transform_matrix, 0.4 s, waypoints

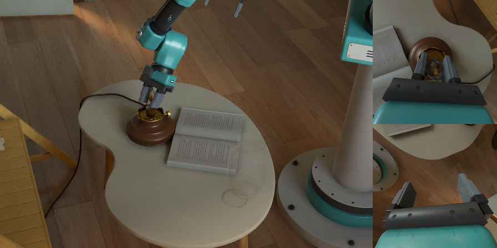R 550 -37 306, 24 29 -93, 96 4 26, 94. L 686 302 124, 21 51 -84, 93 -37 1, 33. Camera 192 1771 1265, 19 -76 -62, -96 -27 4
right matrix: -0.115 0.964 0.239 0.550 0.957 0.043 0.286 -0.037 0.266 0.261 -0.928 0.306; gripper: 0.094
left matrix: 0.303 0.931 0.205 0.686 0.779 -0.366 0.510 0.302 0.549 0.005 -0.836 0.124; gripper: 0.033

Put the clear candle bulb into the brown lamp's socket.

left matrix: 0.303 0.930 0.206 0.686 0.779 -0.366 0.510 0.302 0.549 0.006 -0.836 0.116; gripper: 0.031
